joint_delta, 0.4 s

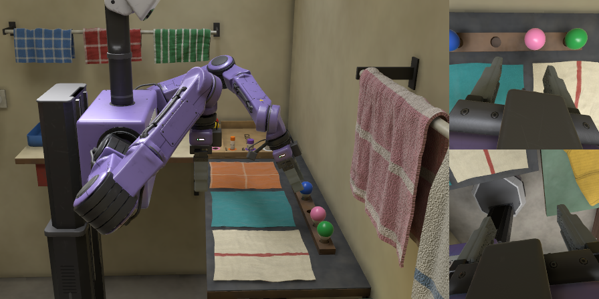R joints 150 87 74 139 10 -152 124, 269 -288 272, 0 0 -100, 0 -100 0, 94. L joints 114 15 71 95 -71 -79 95, 544 -30 145, 44 -7 -90, -17 -98 -1, 63. Torso joints 677. Base. Camera 283 -1377 735, 3 94 -34, 100 -3 1

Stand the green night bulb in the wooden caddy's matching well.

R500500500499500500499500 L400317536244485533339500 B500500500
